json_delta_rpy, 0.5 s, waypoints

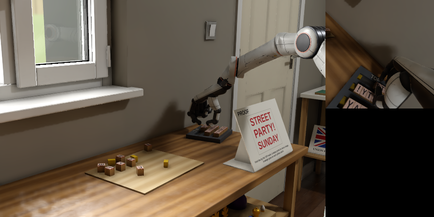R 708 -390 789, -3 3 -100, 100 -4 -3, 8, tips 24 45 155, 25 88 157, 9 62 103, -14 58 88, -31 55 82. Base. Camera 179 1162 1218, 42 -88 -21, -90 -43 1

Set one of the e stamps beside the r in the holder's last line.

{"arm": {"position": {"x": 4.2, "y": 186.6, "z": 16.4}, "rotation": {"roll": -0.6, "pitch": -0.8, "yaw": -14.7}, "grip": 0.08, "thumb": {"thumb_x": 0.0, "thumb_y": -2.0, "thumb_z": -1.0}, "index": {"index_x": 0.0, "index_y": 2.0, "index_z": -1.0}, "middle": {"middle_x": 0.0, "middle_y": 0.0, "middle_z": 2.0}, "ring": {"ring_x": 0.1, "ring_y": -0.1, "ring_z": 6.1}, "little": {"little_x": 0.9, "little_y": -0.5, "little_z": 2.5}}, "base": {"forward": 0.0, "left": -0.1, "turn_left": 0.0}}
